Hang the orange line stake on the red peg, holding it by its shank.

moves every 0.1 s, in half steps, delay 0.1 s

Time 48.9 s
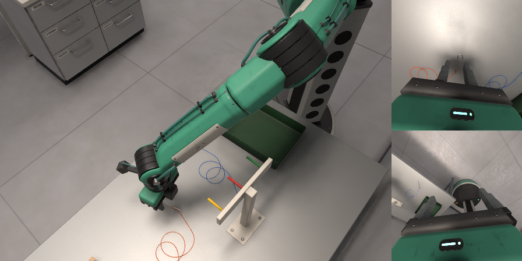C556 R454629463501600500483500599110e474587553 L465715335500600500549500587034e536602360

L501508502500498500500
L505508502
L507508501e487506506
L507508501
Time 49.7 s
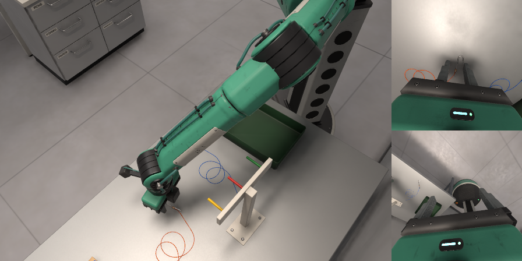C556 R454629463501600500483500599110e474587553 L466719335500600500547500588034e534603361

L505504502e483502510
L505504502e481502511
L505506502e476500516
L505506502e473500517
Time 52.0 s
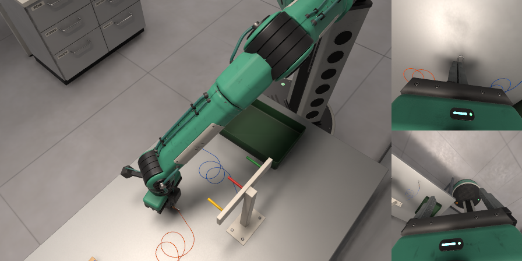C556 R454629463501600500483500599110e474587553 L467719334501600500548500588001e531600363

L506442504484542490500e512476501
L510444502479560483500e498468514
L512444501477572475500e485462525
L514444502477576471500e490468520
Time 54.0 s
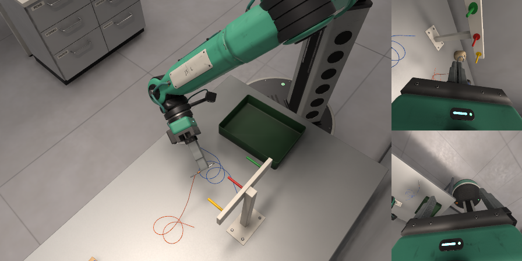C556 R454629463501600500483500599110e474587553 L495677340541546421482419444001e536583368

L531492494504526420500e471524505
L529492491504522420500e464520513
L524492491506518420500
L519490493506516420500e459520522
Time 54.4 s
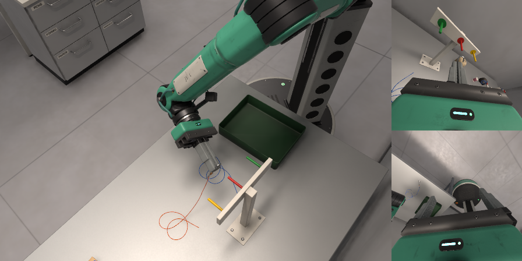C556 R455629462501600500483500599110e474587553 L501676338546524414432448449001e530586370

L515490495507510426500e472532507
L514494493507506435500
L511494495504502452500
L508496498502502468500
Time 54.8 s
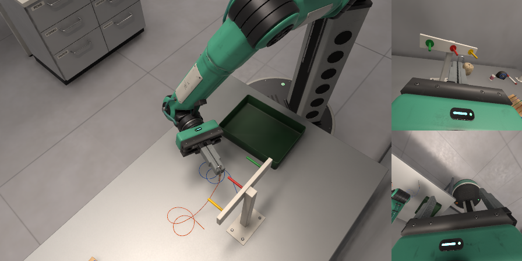C556 R454629463501600500484500599110e474587553 L504675336546504412412491453001e524590373

L504496500501500484500
L503496501
hold
hold
L506500499
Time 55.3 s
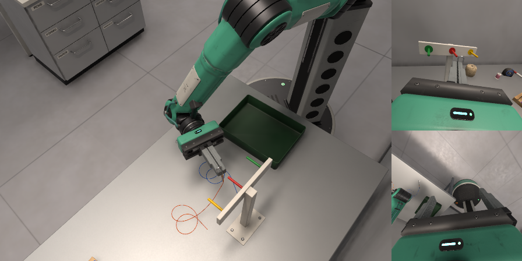C556 R454629463501600500483500599110e474587553 L504674336546500411411501454001e521591375

L511500495
L515500490
L518500487
L520500486
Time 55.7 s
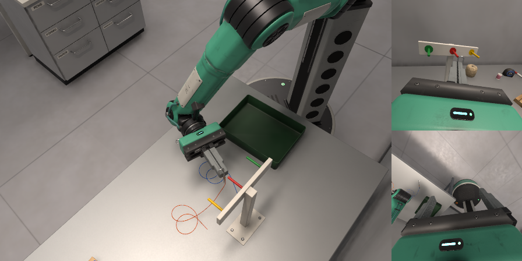C556 R454629463501600500483500599110e474587553 L506675334546500411411500454001e522591374

L518498487
L516498488
L518498487
L518498487
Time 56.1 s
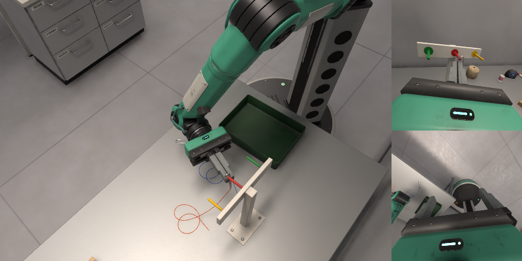C556 R454629463501600500483500599110e474587553 L509675331546500411411500454001e525590372

L518498487
L515498489
L514498491
L511500495
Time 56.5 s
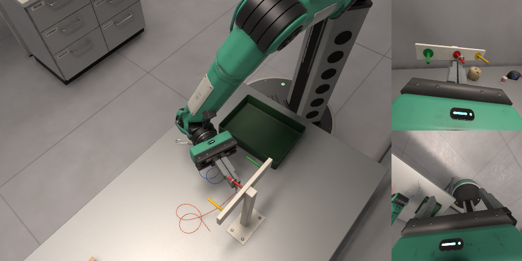C556 R454629463501600500483500599110e474587553 L513676328546500411411500454001e527590370

L508502498
L503502501
L501502502
hold
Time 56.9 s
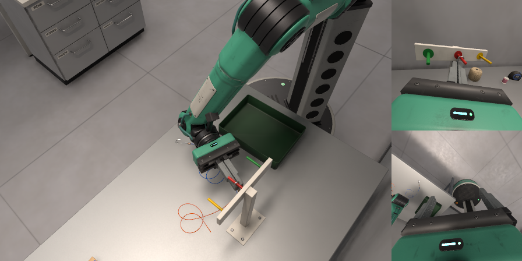C556 R454629463501600500483500599110e474587553 L514676327546500411411500454001e528591370

hold
hold
L501498502500500500500
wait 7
L501498502500500500527
hold
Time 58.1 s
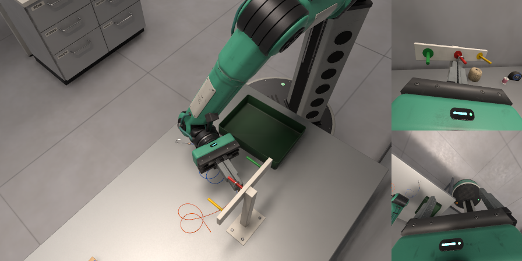C556 R454629463501600500483500599110e474587553 L514676327547499411411500453001e527591370

hold
hold
L502496504
L497496508
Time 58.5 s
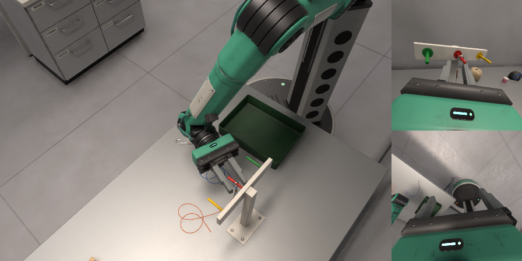C556 R454629463501600500483500599110e474587553 L514676327547499411411500453028e527591370

L490498516
L479498526
L468496535
L457494545
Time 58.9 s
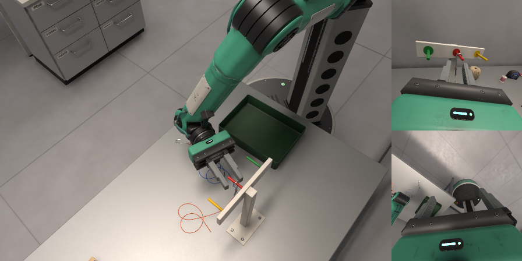C556 R454629463501600500483500599110e474587553 L510676330547499411411500453028e525591371

L453494549
L451490550
L455490546e473510522
L464490537e485512510
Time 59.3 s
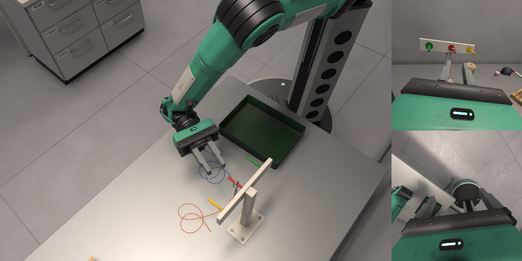C556 R454629463501600500483500599110e474587553 L500675340546499411411500454028e519592377

L479492526e492512502
L491494513500500500500
hold
hold
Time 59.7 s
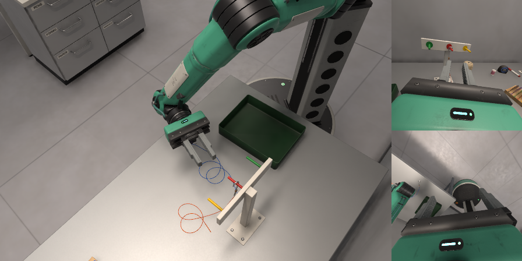C556 R455629463501600500483500599110e474587553 L496675344547500412412500453028e517594378

hold
hold
hold
hold
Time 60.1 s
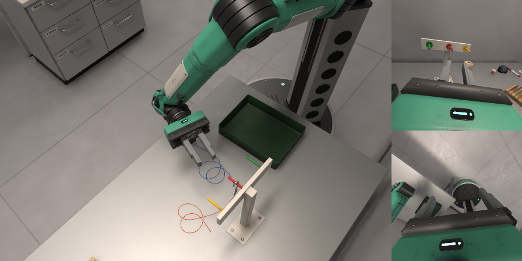C556 R454629463501600500483500599110e474587553 L496674344547500411411500453028e517594378

hold
hold
hold
hold
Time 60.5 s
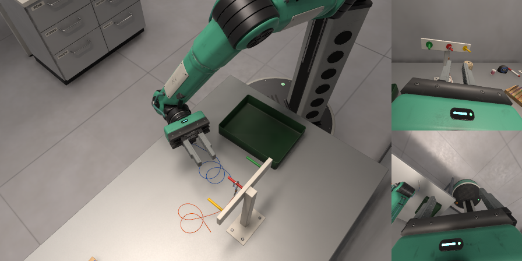C556 R454629463501600500483500599110e474587553 L496674344546500411411500454028e517594378

done
